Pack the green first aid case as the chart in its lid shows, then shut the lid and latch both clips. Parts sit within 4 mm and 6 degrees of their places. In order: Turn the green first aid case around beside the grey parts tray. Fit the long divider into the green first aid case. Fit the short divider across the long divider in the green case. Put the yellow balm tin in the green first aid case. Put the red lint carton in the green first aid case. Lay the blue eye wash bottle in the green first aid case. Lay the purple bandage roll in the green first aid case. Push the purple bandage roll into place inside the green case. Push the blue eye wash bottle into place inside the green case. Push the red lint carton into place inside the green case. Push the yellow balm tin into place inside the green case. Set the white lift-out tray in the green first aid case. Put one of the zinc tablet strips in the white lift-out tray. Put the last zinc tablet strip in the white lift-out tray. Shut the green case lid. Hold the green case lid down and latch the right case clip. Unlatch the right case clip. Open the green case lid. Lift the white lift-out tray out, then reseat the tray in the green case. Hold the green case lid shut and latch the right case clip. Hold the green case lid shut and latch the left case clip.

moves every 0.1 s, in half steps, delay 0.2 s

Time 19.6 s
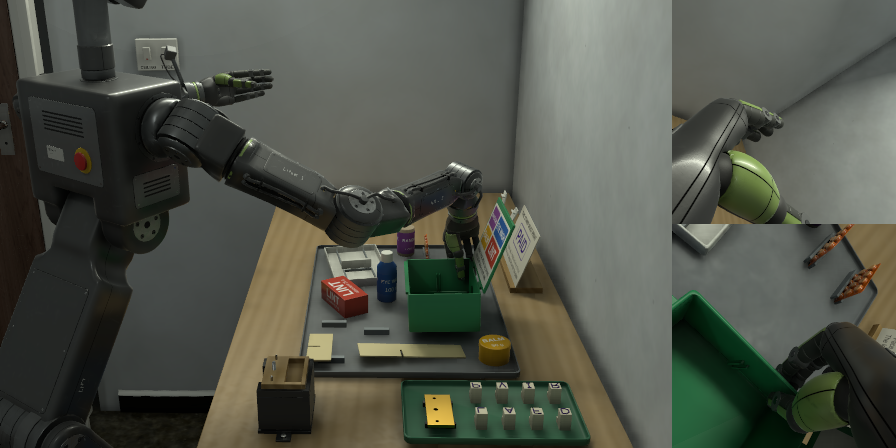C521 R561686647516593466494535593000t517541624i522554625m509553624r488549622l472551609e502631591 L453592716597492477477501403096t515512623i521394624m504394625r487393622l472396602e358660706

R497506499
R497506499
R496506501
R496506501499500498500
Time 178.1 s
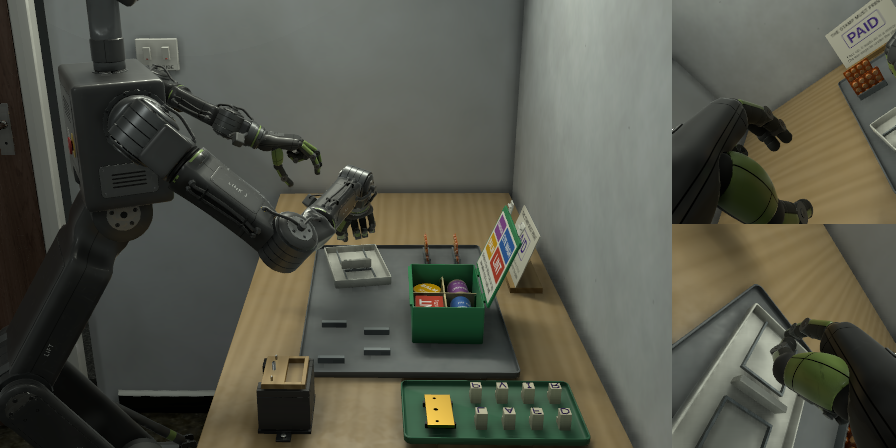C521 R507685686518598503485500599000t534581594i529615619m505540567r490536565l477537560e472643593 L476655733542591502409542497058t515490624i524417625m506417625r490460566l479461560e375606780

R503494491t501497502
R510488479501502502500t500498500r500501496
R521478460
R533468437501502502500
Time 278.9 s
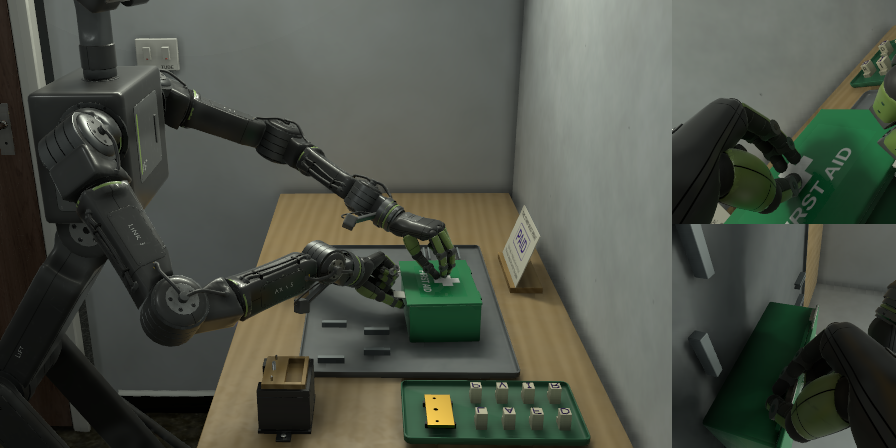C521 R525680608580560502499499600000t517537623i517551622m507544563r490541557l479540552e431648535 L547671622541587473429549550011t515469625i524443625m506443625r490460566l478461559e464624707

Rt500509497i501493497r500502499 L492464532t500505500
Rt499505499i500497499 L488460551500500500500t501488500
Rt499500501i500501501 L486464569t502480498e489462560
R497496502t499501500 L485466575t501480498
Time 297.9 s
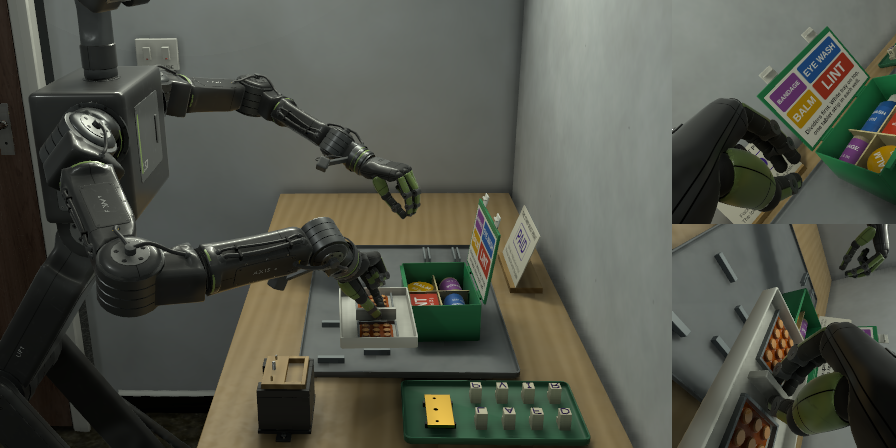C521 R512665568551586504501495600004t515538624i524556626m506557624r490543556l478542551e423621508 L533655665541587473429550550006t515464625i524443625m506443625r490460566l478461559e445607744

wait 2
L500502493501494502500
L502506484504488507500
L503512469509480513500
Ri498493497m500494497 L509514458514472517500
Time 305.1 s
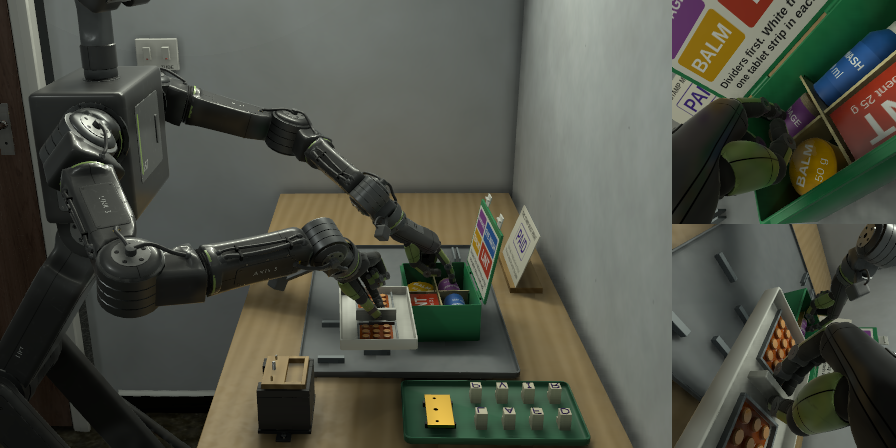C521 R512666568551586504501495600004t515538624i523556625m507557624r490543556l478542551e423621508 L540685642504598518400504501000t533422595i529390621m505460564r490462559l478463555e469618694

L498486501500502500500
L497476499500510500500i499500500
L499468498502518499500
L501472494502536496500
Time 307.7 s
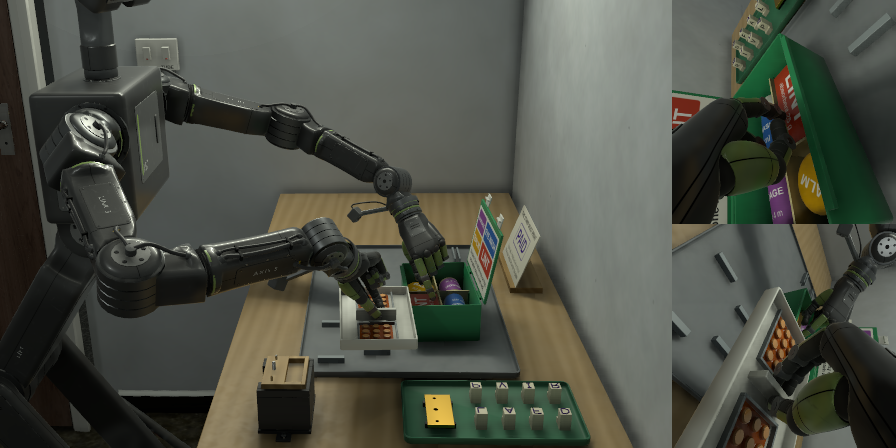C521 R512666568551586504501495600004t515538624i523556625m507557624r490543556l478542551e423621508 L543683633534594503483503599000t533422595i529391621m505460564r490462559l478463555e468616701

Rt501511496i500495498m499494497 L498498501
hold
L496500501
hold
L496498501
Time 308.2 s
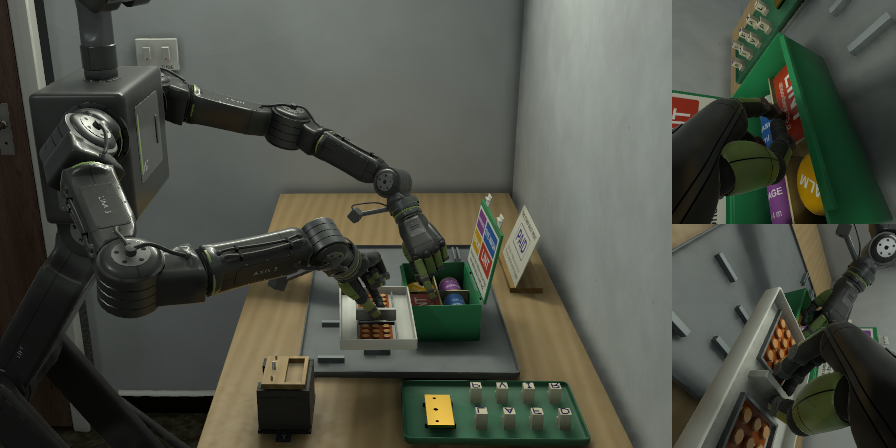C521 R512666568551586504501495600004t515538624i524556625m506557624r490543556l478542551e423621508 L543684633534594503483503599000t533422595i529391621m505460564r490462559l478463555e468617701

L494498499
hold
L496498501
hold
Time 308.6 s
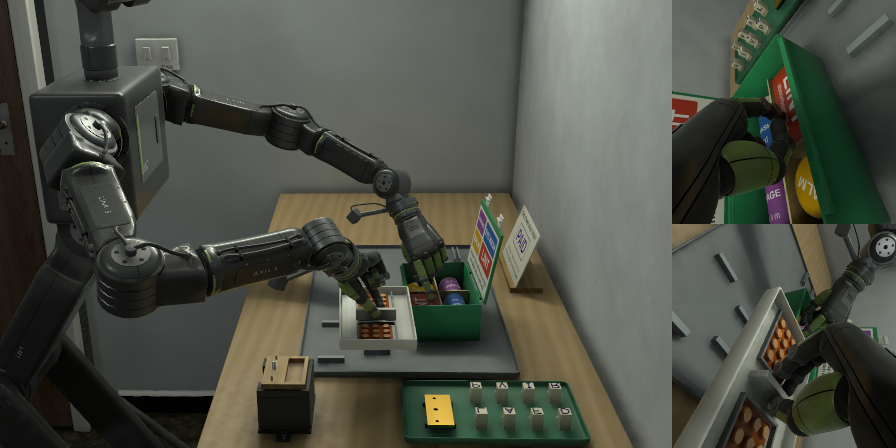C521 R512666568551586504501495600004t515538624i524556625m506557624r490543556l478542551e423621508 L543684633534594503483503599000t533422595i528391621m505460564r490462559l478463555e468617701

L497500502i501499500
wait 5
Li501501500
L497500499
L494500499
L494498499
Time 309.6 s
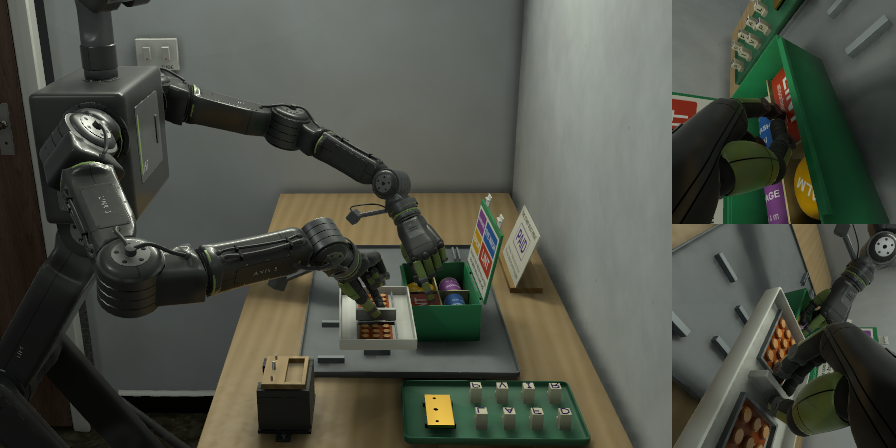C521 R512666568551586504501495600004t515538624i524556625m506557624r490543556l478542551e423621508 L542684633534594503483503599000t533422595i529390621m505460564r490462559l478463555e468617701

hold
hold
hold
L497500502
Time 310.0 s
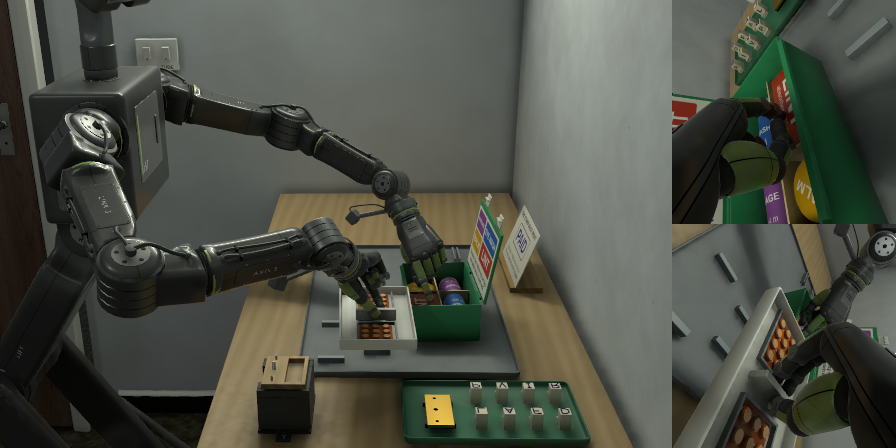C521 R512666568551586504501495600004t515538624i524556625m506557624r490543556l478542551e423621508 L542684632534594502483504599000t533422595i529390621m505460564r490462559l478463555e468617701

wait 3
L496500501
hold
L496498501
L496496501
L497492499
L498484501
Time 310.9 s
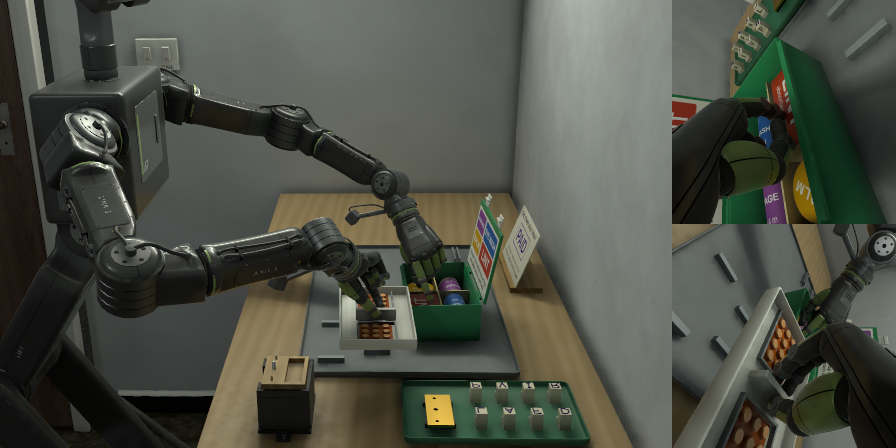C521 R512666568551586504501495600004t515538624i524556625m506557624r490543556l478542551e423621508 L542684632534594502483504599000t533422595i529390621m505460564r490462559l478463555e468617701

L498472501
L498452504500500500500i499500500
L498434504498498501500
L494426516493492500500
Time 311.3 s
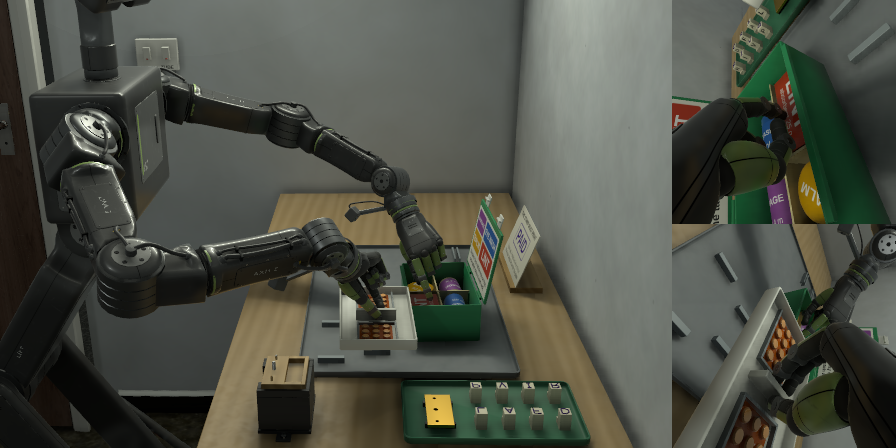C521 R512666568551586504501495600004t515538624i524556625m506557624r490543556l478542551e423621508 L542680632534594503483503599000t533422595i530390621m505460564r490462559l478463555e469613703

L492428532486484500500e494464552
L488430554477474501500e478464579
L483436569468466502500e469468590
L482454581463460503500e455486595
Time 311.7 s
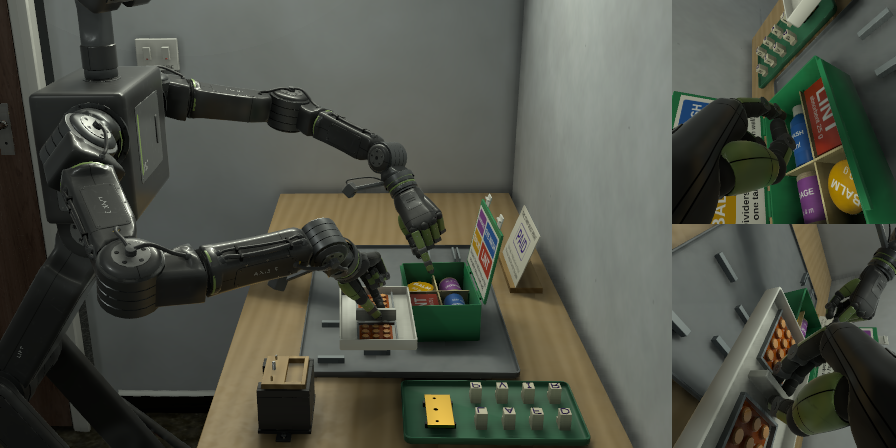C521 R512666568551586504501495600004t515538624i524556625m506557624r490543556l478542551e423621508 L541665636534594499475510596000t533422595i529390621m505460564r490462559l478463555e467605715

L481472584461456502500
L477484585459454503500
L475492581459454503500
L480494571465460501500
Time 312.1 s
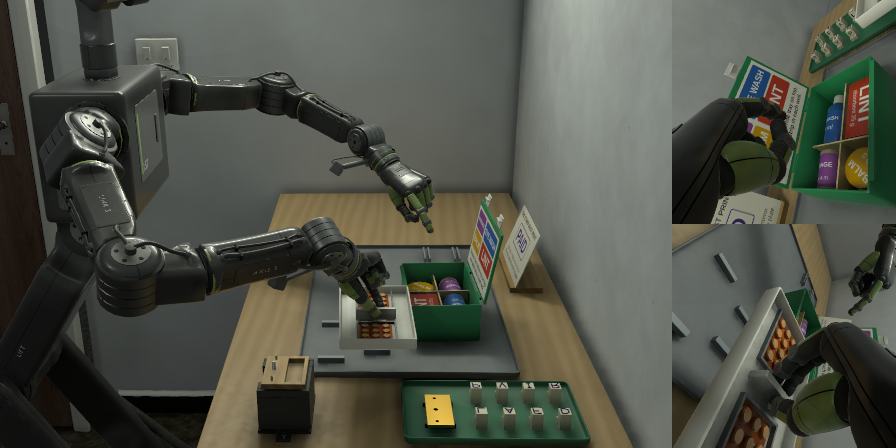C521 R512666568551586504501495600004t515538624i524556625m506557624r490543556l478542551e423621508 L537657653536592484448534578000t533422595i529390621m505460564r490462559l478463555e454604735

L485494558472470502500
L492496534484482501500
hold
hold
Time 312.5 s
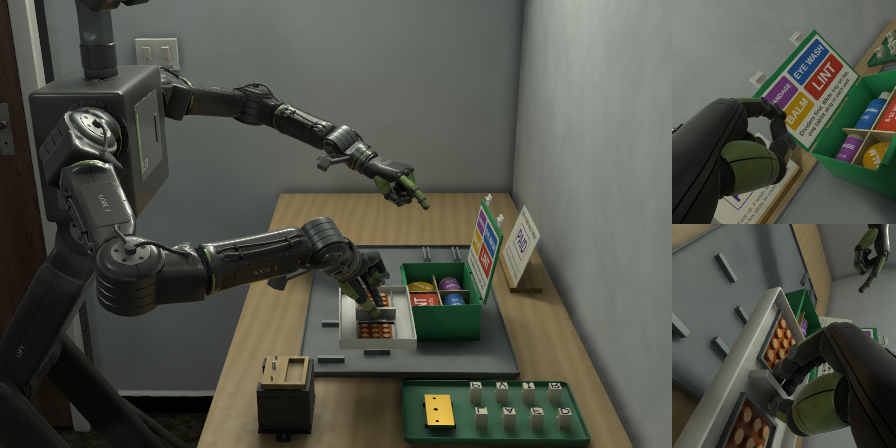C521 R512666569551586504501495600004t515538624i524556625m506557624r490543556l478542551e423621508 L533655666541587472430549552000t533422595i529390621m505460564r490462559l478463555e442615744

hold
hold
hold
Rt502511496i498494498 Lt500501502m500500501
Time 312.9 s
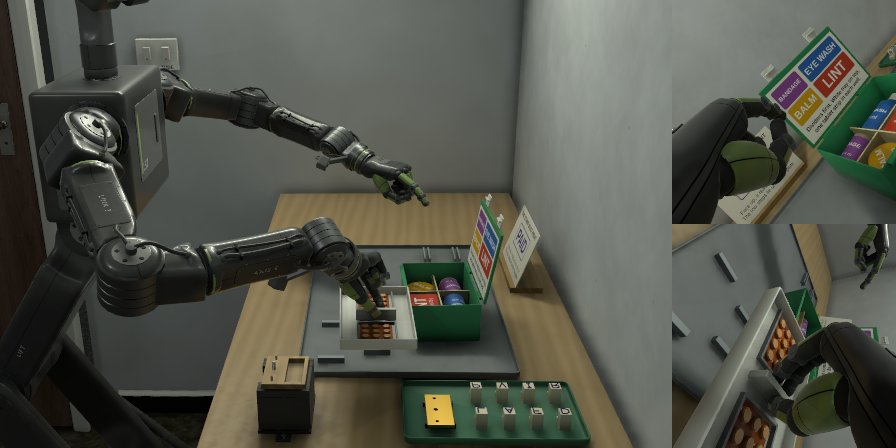C521 R512666568551586504501495600004t515538624i524556625m506557624r490543556l478542551e423621508 L533656667541587472429550550000t533422595i529390621m505460564r490462559l478463555e441615744

Lt499515515i499501501m500501512r500500501
Lt493547531i497502502m500490541r500500502l500500501
Lt488575528i496504503m500459557r500499505l501500501
Lt486570515i496503502m501436547l501499504
Lt487550500m501442522
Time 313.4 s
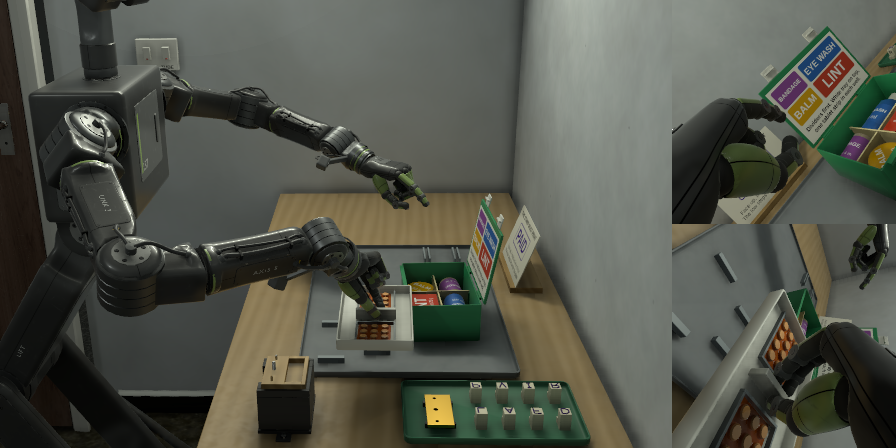C521 R512666568551586504501495600004t516538624i523557625m506556624r490543556l478542551e423621508 L533656667541587472429549551024t528461623i526392623m505453603r490462561l478463555e441615744

Lt492525496m501470503
Lm500488499r500499501
Rt500510496 Lm500496500r500499501l500499501
Lt500497501i500504501m500505501r500499502
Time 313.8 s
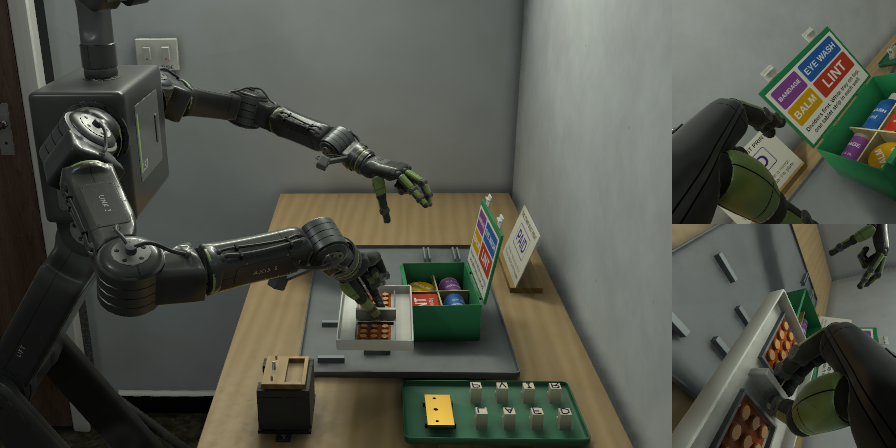C521 R512666568551586504501495600004t516538624i523557625m506556624r490543556l478542551e423621508 L533655667541587472429550551096t515511623i524395625m506397625r490461564l479462559e441615744

R504496509498500501500 Lt500489501i500513501m500513500r500499502
R511496524 Lm500512500
R522496541498498501500 Lt500488500m500512500
R532498556497496502500 Lt500490500i500507499m500512500
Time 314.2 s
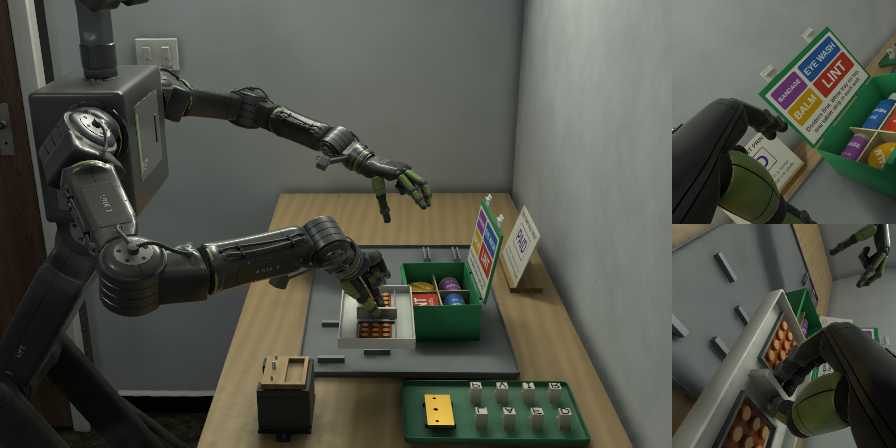C521 R513665571550586503501496600004t515537624i523556625m506556624r490543556l478542551e425621510 L533655667541587472429550551081t515503625i523407626m506406625r490460566l478461559e441615744

R540498567495496503500 Lt500488500i500510500m500512500
R543496572495496503500e571502554 Lt500487500i500511500m500512500
R543494572495496503500 Lt500489500i500511500m500512500
R541496573495496503500 Lt500490500i500511500m500512500
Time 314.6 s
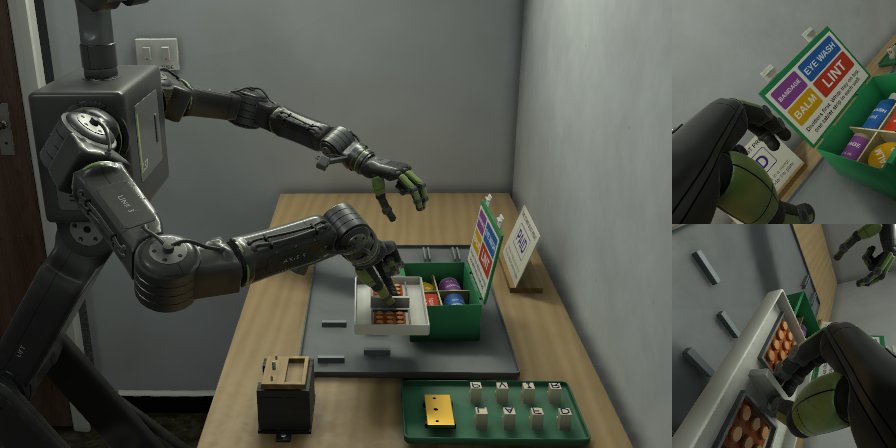C521 R521666584548588502498499600004t515537624i523556625m506556624r490543556l478542551e437623519 L533656667541587472429549551056t515490625i523417626m506419625r490460566l478461559e442615744

R542496575496496505500 Lt500491500i500512500m500512500
R542496575496496505500 Lt500491500i500513500m500512500
R541496573495496503500 Lt500490500i500513500m500512500
R541496573497496502500 Lt500489500i500512500m500505500
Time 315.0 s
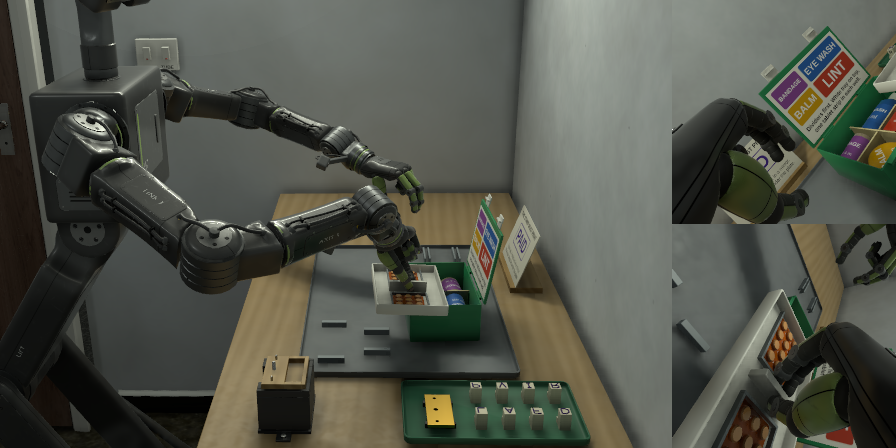C521 R531665600545589500495502600004t515537624i523556625m506556624r490543556l478542551e451623534 L533655667541587472429550551030t515478625i524431626m506434625r490460566l478461559e441615744

R540496567497498502500 Lt500489500i500507500m500505500
R537500560497498502500 Lt500497499i500503499m500503499
R532502548 Lt501485495i499509497m500510497r500500498l501500498
R526506536 Lt500498499i500502499m500501499r499500500l501500500
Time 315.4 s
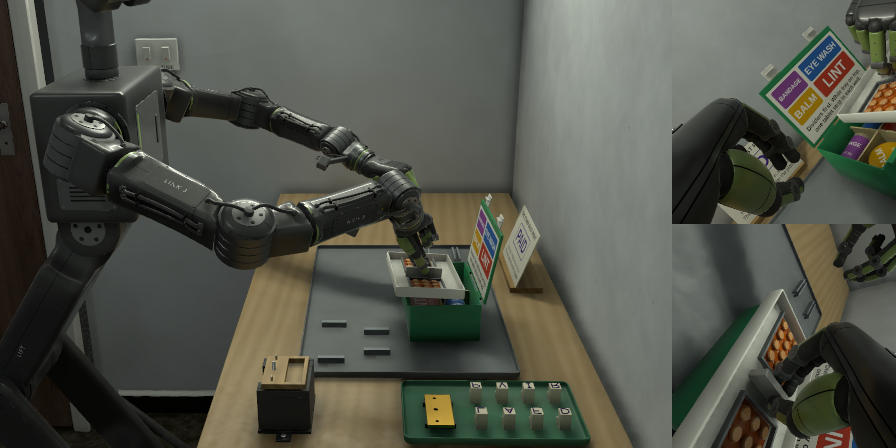C521 R540666615542591498493505600004t515537624i523556625m506556624r490543556l478542551e460620552 L533656667541587472429550551010t515467625i524442626m506442625r490460566l478461559e441615744

R521506525 Lt501485495i499507497m500506497r500500498l501500499
R518508519 Lt502478491i498510496m499509495r500500497l500500498
R514506514 Lt503475488i497512495m499511494l501500497
R509502511500500500500 Lt499508504i501495502m500494503r500500502l500500502
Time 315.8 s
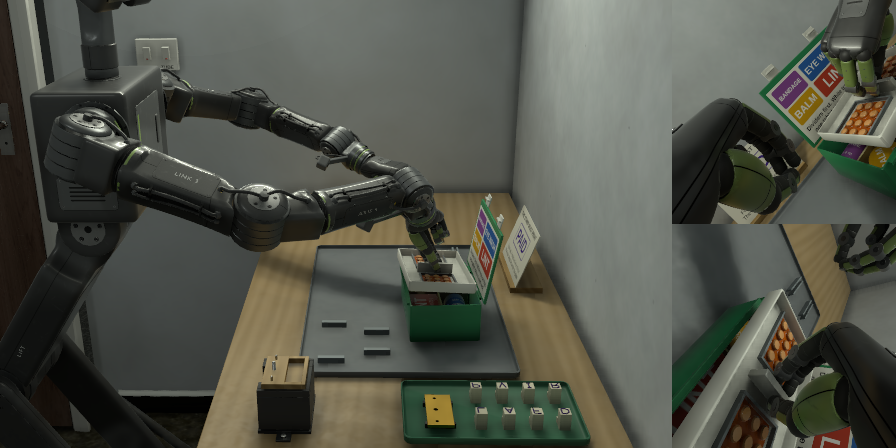C521 R545668622543590498492506600004t515537624i523556625m506556624r490543556l478542551e463619563 L533656667541587472429550551000t516456621i523448623m506448622r490460564l479461558e441615744

Lr500500502l500500502
Lt499510503
Lr500500501l500500501
R496498498 Lt500502500
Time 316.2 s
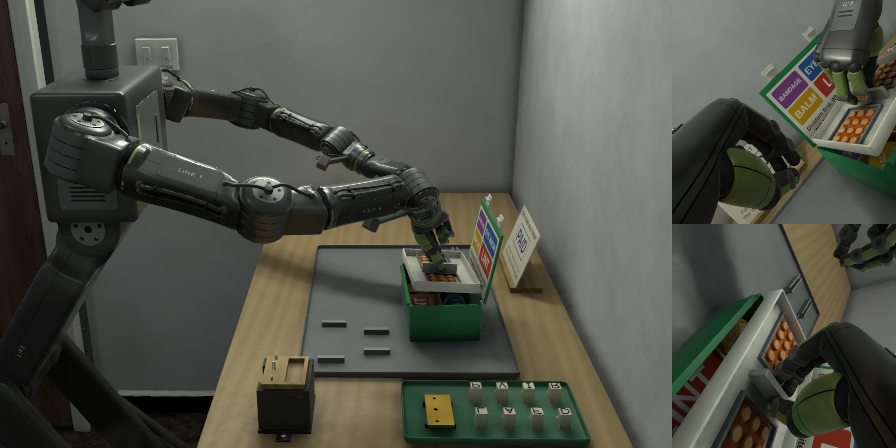C521 R547668624542591498492506600004t515537624i523556625m506556624r490543556l478542551e464618567 L533656667541587472429550550004t515462624i524443625m506443625r490460565l479461559e441615744

hold
Rt499510497
hold
L497496495
hold
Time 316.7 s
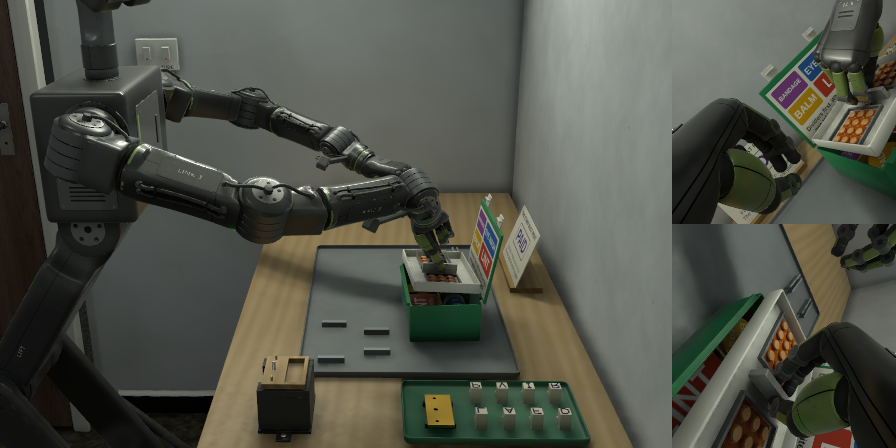C521 R547669624542591498492506600004t515537624i523556625m506556624r490543556l478542551e464618567 L533656667541587472429550551006t515464624i524443625m506443625r490460566l479461560e441615744

hold
hold
R498496497500502500500
R497496495500504500500
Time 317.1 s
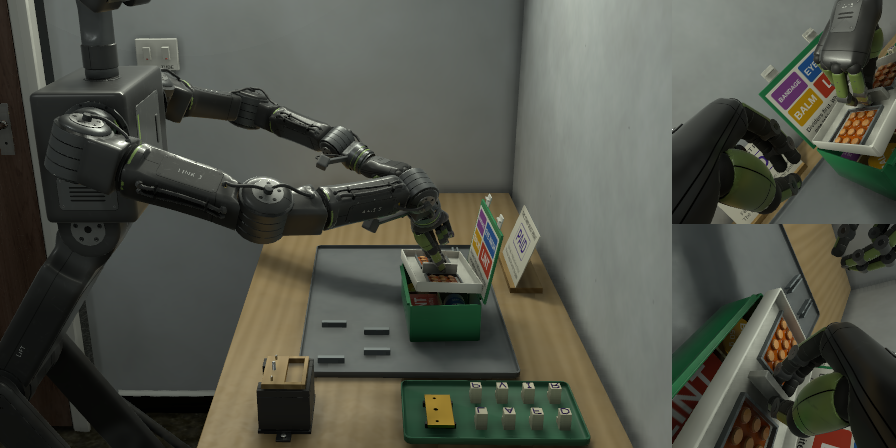C521 R547669624542591498492506600004t515537624i523556625m506556624r490543556l478542551e464618567 L533655667541587472429550551006t515464624i524443625m506443625r490460566l479461560e441615744

R497496495500506500500
R494496494498506501500
R495496496498506501500
R497494495500504500500
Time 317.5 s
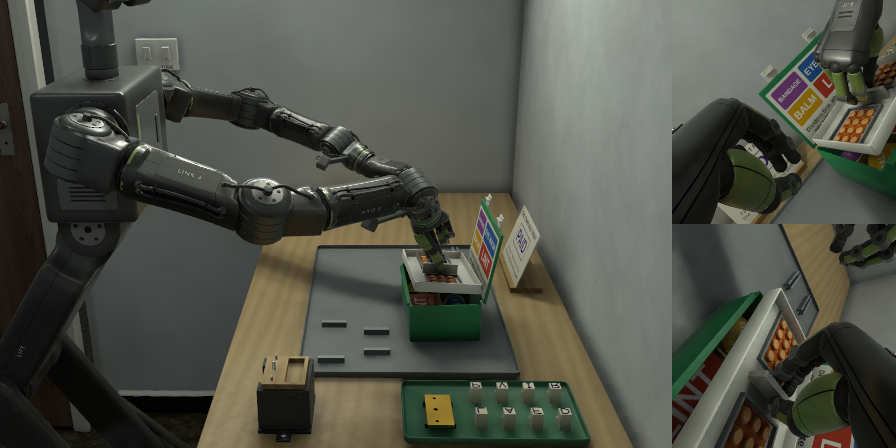C521 R547669623542591496496506600004t515537624i523556625m506556624r490543556l478542551e464619566 L533655667541587472429550551006t515464624i524443625m506443625r490460566l479461560e441615744

hold
hold
hold
hold
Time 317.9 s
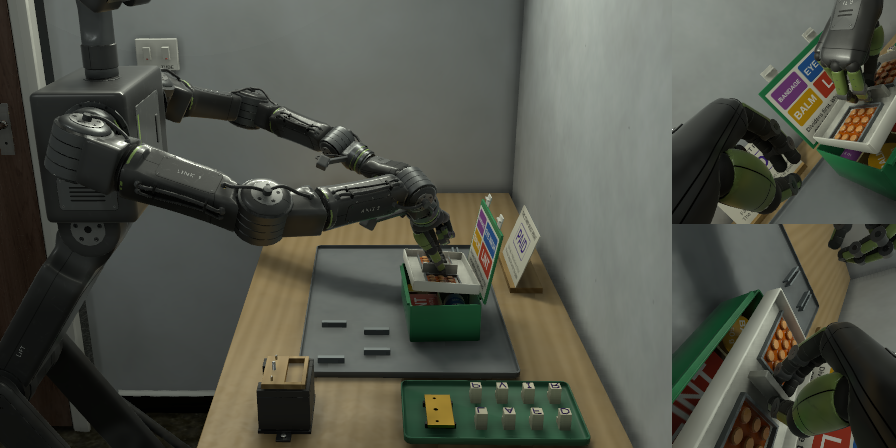C521 R547668623542591495498506600004t515537624i523556625m506556624r490543556l478542551e464618565 L533655667541587472429550551006t515464624i524443625m506443625r490460566l479461560e441615744

hold
hold
R495496496
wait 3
R497498499
R498500501500502500500
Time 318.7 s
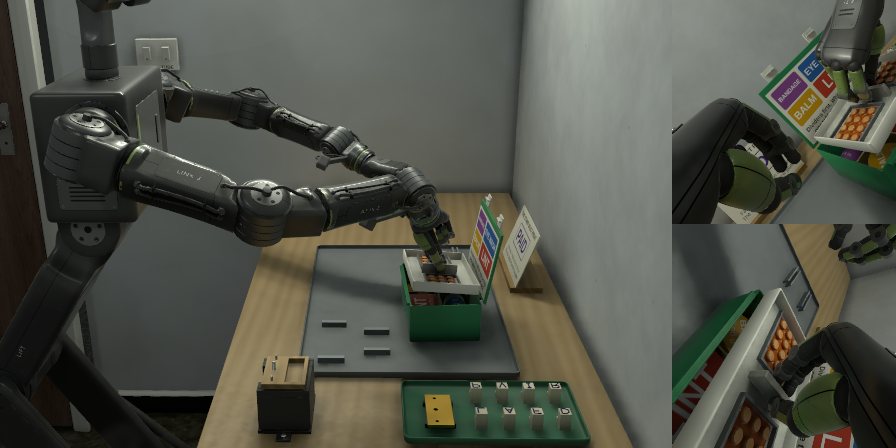C521 R546668622542591495498506600004t515537624i523556625m506556624r490543556l478542551e464619565 L533655667541587472429550551006t515464624i524443625m506443625r490460566l479461560e441615744

R498504504
R498506504
R499506503500502500500
R498506501
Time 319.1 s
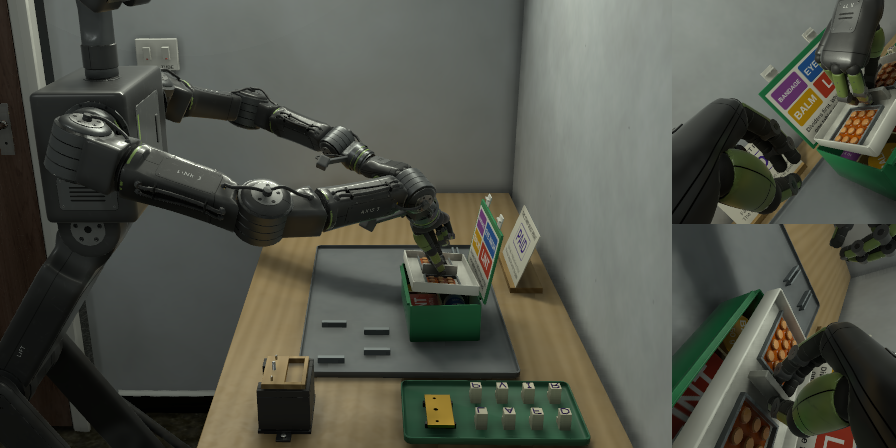C521 R547670623541591495499506600004t515537624i523556625m506556624r490543556l478542551e464619566 L533655667541587472429550551006t515464624i524443625m506443625r490460566l479461560e441615744

R497506499
R497506499
R497504499
Rt501511497
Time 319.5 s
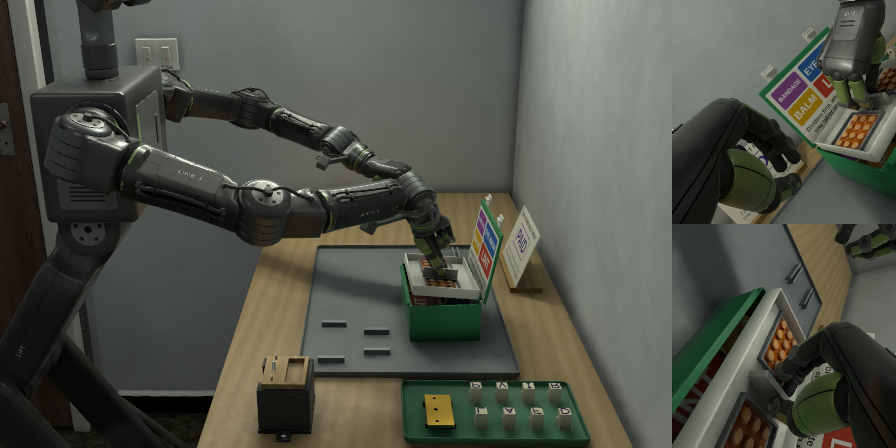C521 R547672624541591494499506600004t515537624i523556625m506556624r490543556l478542551e464620567 L533655667541587472429550551006t515464624i524443625m506443625r490460566l479461560e441615744

hold
hold
hold
R497498499
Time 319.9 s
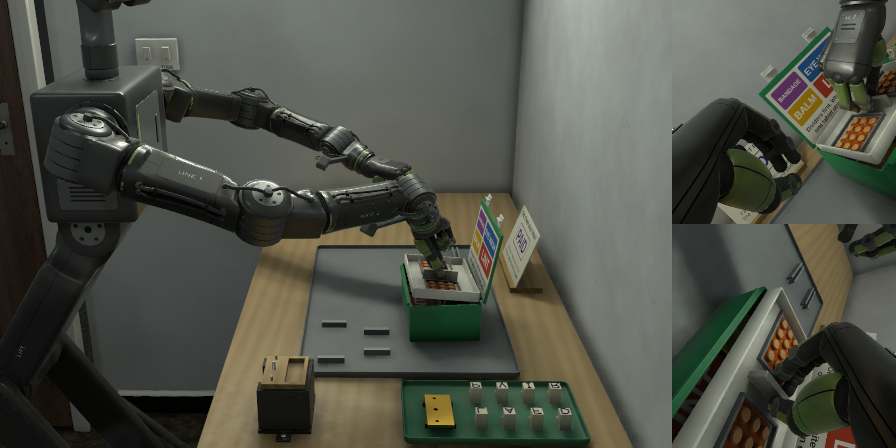C521 R547672624541591494499506600004t515537624i523556625m506556624r490543556l478542551e464620568 L533655667541587472429550551006t515464624i524443625m506443625r490460566l479461560e441615744

R497500499502500499500
R496502498502500496500
R495504496504500495500
R495506496506500494500
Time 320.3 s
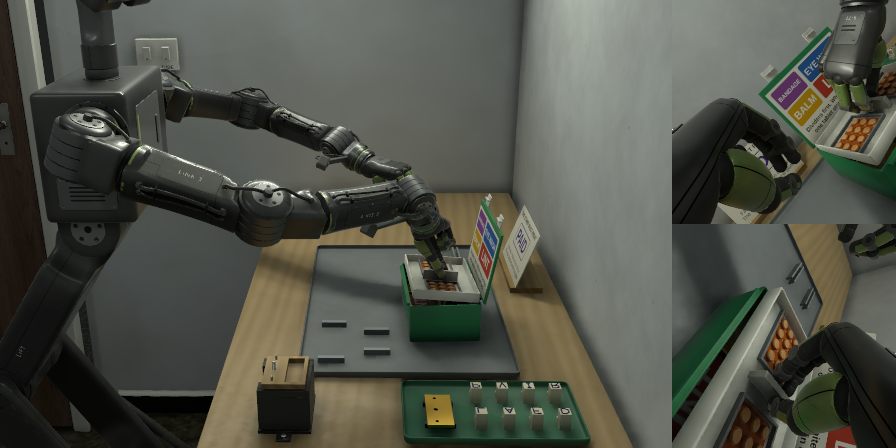C521 R547673624542590495499506600004t515537624i523556625m506556624r490543556l478542551e463621567 L533655667541587472429550550006t515464624i524443625m506443625r490460566l479461560e441615744

R495506496506500494500
R495506496504500492500e494508487
R495506496504500492500
R495506496506500494500
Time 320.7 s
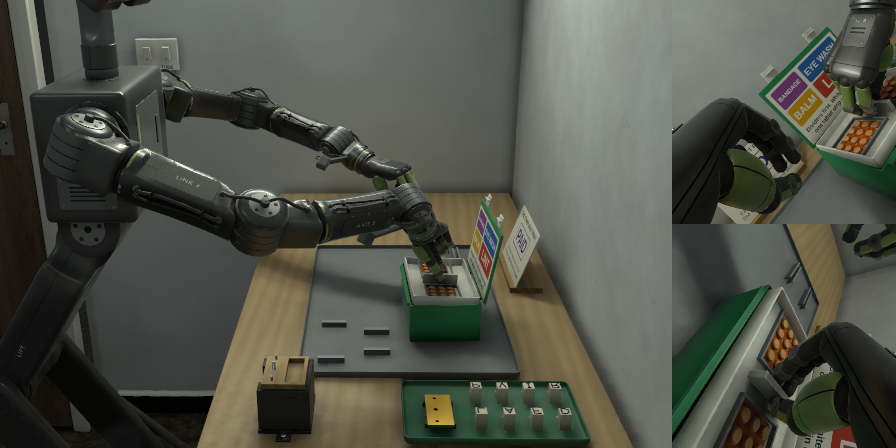C521 R547675624546589498500502600004t515537624i523556625m506556624r490543556l478542551e462623564 L533655667541587472429550551006t515464624i524443625m506443625r490460566l479461560e441615744

R495508496506500494500
R496508498
R496508498
R496508501
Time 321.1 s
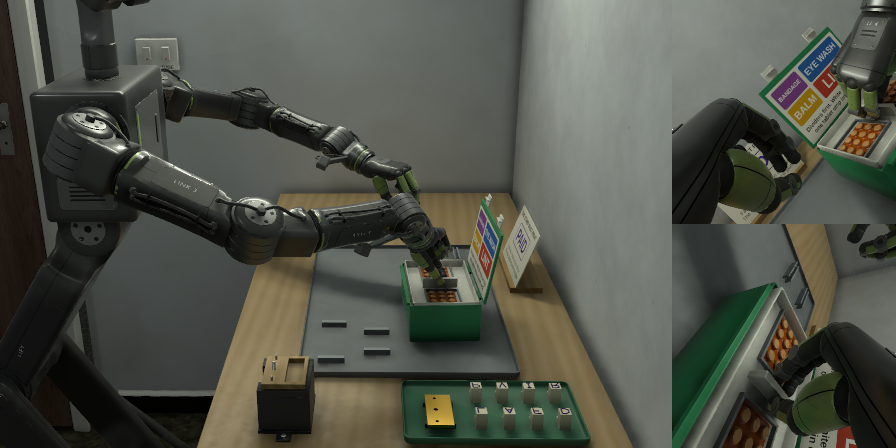C521 R547677623550587501500499600004t515537624i523556625m506556624r490543556l478542551e460626562 L533655667541587472429550551006t515464624i524443625m506443625r490460566l479461560e441615744

R496508498
R496508498
R496506498
hold
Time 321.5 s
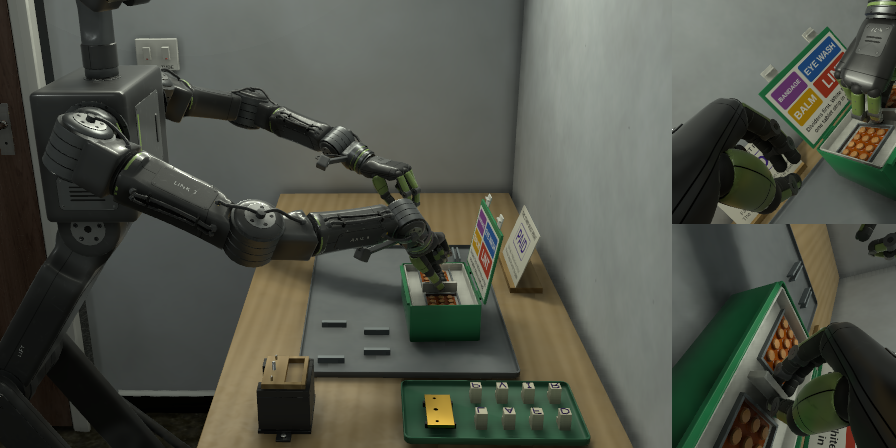C521 R547679623550587501500499600004t515537624i523556625m506556624r490543556l478542551e460627562 L533655667541587472429550550006t515464624i524443625m506443625r490460566l479461560e441615744

R496500498
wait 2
Rt501509497i500496498m500496498
Rt500503499i500498499m500499499
Rt500499500i500501500m500501500
Rt500497500i499503500m500503500
hold
